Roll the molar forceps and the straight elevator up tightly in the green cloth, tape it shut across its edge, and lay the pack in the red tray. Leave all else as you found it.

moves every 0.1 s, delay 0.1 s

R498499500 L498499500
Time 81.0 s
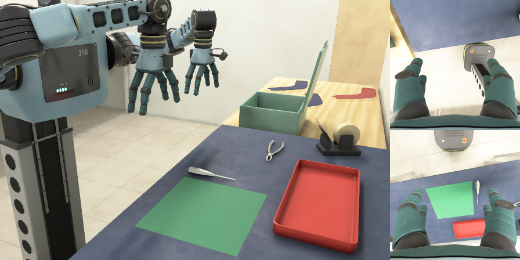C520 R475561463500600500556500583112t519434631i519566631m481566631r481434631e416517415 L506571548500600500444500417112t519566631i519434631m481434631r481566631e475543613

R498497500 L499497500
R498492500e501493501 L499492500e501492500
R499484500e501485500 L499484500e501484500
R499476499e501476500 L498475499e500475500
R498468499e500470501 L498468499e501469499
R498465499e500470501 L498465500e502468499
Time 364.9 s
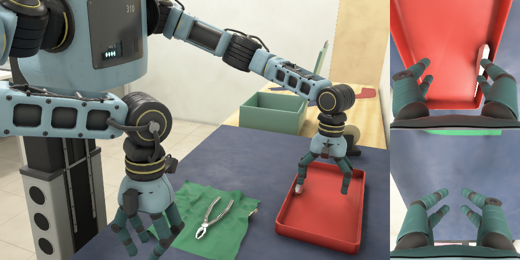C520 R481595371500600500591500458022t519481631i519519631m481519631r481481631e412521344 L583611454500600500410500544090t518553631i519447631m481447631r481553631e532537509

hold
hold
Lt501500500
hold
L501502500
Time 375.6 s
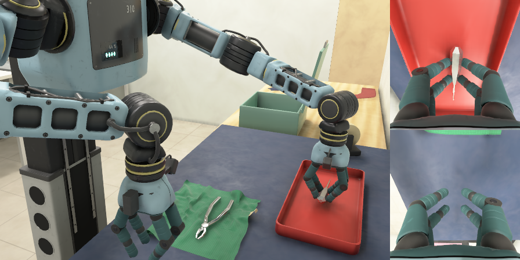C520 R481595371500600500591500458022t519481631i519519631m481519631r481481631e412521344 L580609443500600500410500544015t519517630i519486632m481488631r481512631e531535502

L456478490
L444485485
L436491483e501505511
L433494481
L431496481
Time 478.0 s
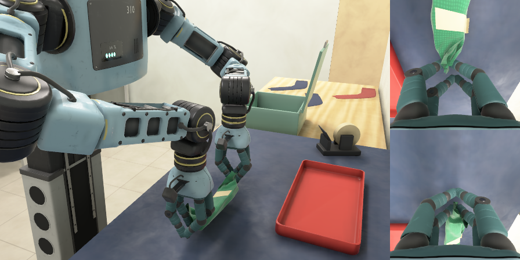C520 R497606399500600500409500542000t519497631i519506633m481509633r481494633e443530350 L523606455500600500409500542000t519495628i519479629m481496631r481505631e526549531

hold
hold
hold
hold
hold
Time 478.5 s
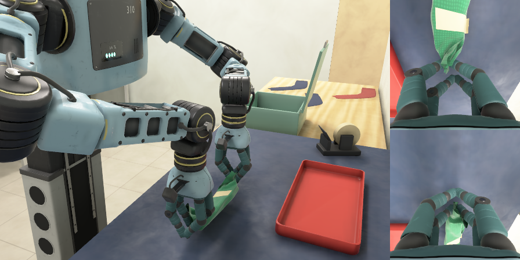C520 R497606399500600500409500542000t519497631i519506633m481509633r481494633e443530350 L523606455500600500409500542000t519495628i519479629m481496631r481505631e526549531

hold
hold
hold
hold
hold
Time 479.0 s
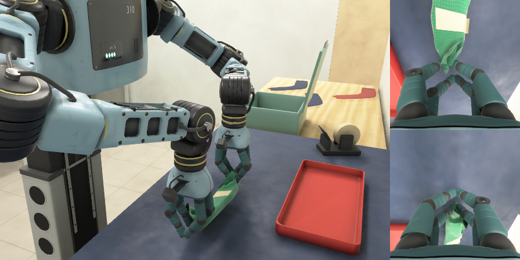C520 R497606399500600500409500542000t519497631i519506633m481509633r481494633e443530350 L523606455500600500409500542000t519495628i519479629m481496631r481505631e526549531

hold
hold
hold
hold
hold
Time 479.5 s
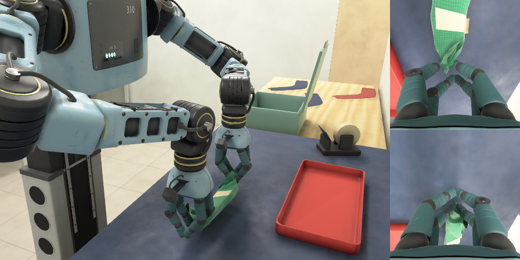C520 R497606399500600500409500542000t519497631i519506633m481509633r481494633e443530350 L523606455500600500409500542000t519495628i519479629m481496631r481505631e526549531

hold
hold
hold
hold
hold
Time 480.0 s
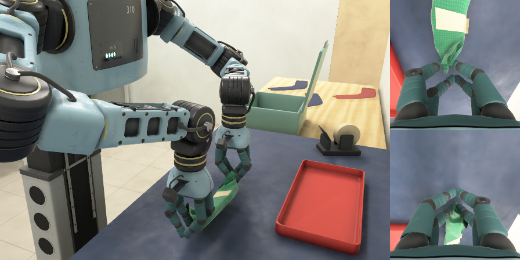C520 R497606399500600500409500542000t519497631i519506633m481509633r481494633e443530350 L523606455500600500409500542000t519495628i519479629m481496631r481505631e526549531

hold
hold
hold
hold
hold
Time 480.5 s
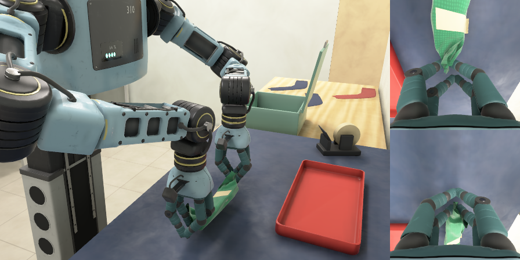C520 R497606399500600500409500542000t519497631i519506633m481509633r481494633e443530350 L523606455500600500409500542000t519495628i519479629m481496631r481505631e526549531

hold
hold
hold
R500490501 L499491500
R500482501 L499482500
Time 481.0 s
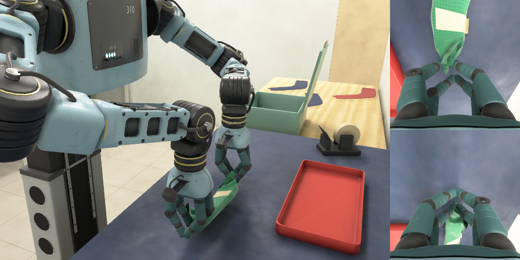C520 R497606399500600500409500542000t519497631i519506633m481509633r481494633e443530350 L523606455500600500409500542000t519495628i519479629m481496631r481505631e526549531

R499475501 L499475500
R498475501 L499475501
R499481500 L499482501
hold
hold
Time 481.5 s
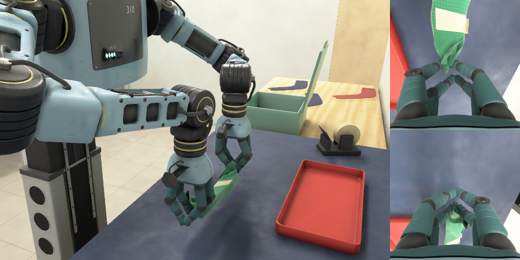C520 R498598399500600500409500542000t519497631i519506633m481509633r481494633e442527349 L523598455500600500409500542000t519495628i519479629m481496631r481505631e527547531

L500498501
hold
hold
hold
hold
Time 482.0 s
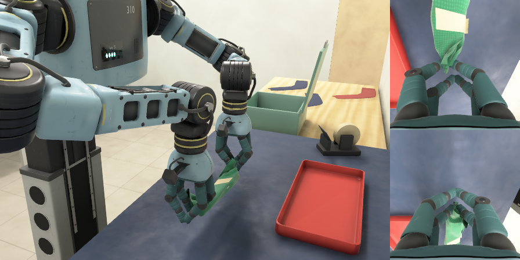C520 R498597399500600500409500542000t519497631i519506633m481509633r481494633e442527349 L523597455500600500409500542000t519495628i519479629m481496631r481505631e527547531

R499499501
hold
hold
hold
B500502500
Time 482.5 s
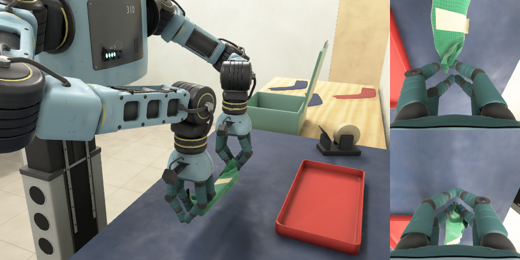C520 R498597399500600500409500542000t519497631i519506633m481509633r481494633e443527349 L523597455500600500409500542000t519495628i519479629m481496631r481505631e527547531

R499499501 B500510500
B500525500
B500539500
B500550501
B500554501
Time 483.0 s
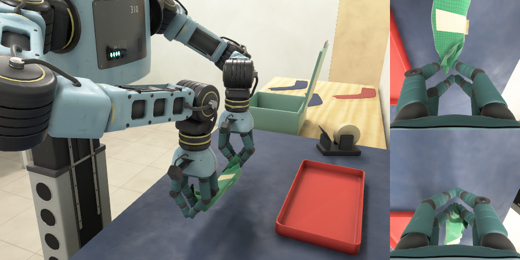C520 R502597409500600501409500542000t519497631i519506633m481509633r481494633e449527362 L528597465500600500409500542000t519495628i519479629m481496631r481505631e533547545

B500553500
B500546500
B500535500
B500520500
hold
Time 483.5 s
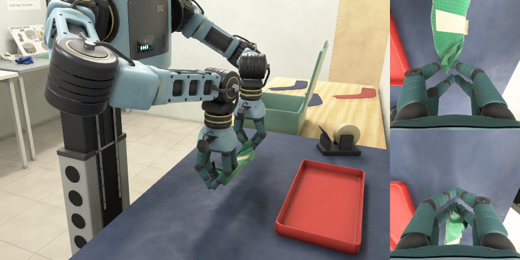C520 R513597433500600500409500542000t519497631i519506633m481509633r481494633e457527381 L539597488500600500409500542000t519495628i519479629m481496631r481505631e542547564

hold
hold
hold
hold
hold
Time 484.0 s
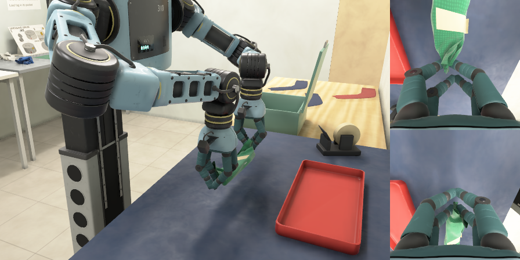C520 R512597432500600500409500542000t519497631i519506633m481509633r481494633e458527381 L538597487500600500409500542000t519495628i519479629m481496631r481505631e542547564

hold
hold
hold
hold
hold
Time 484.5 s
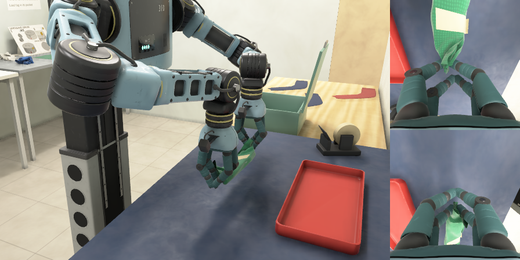C520 R513597432500600500409500542000t519497631i519506633m481509633r481494633e458527381 L538597488500600500409500542000t519495628i519479629m481496631r481505631e542547564

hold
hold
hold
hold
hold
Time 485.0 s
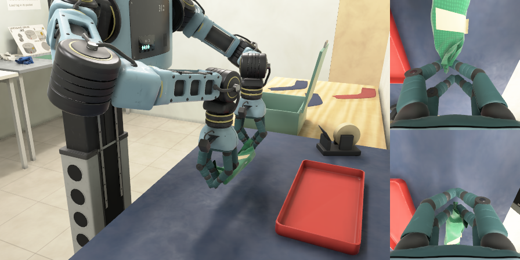C520 R513597432500600500409500542000t519497631i519506633m481509633r481494633e458527381 L538597488500600500409500542000t519495628i519479629m481496631r481505631e542547564

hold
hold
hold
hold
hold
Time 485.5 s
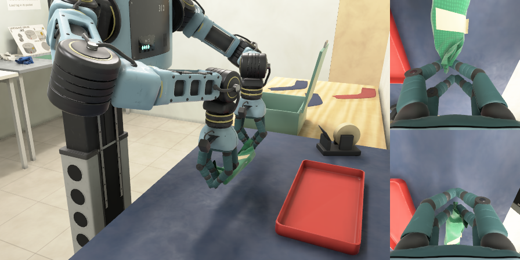C520 R513597432500600500409500542000t519497631i519506633m481509633r481494633e458527381 L538597488500600500409500542000t519495628i519479629m481496631r481505631e542547564

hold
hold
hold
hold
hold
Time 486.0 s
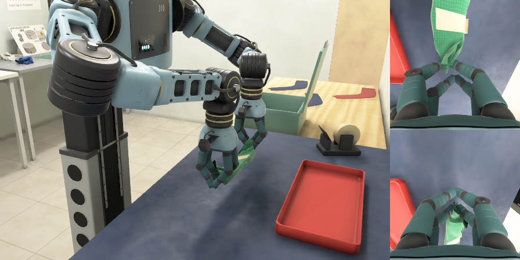C520 R513597432500600500409500542000t519497631i519506633m481509633r481494633e458527381 L538597488500600500409500542000t519495628i519479629m481496631r481505631e542547564

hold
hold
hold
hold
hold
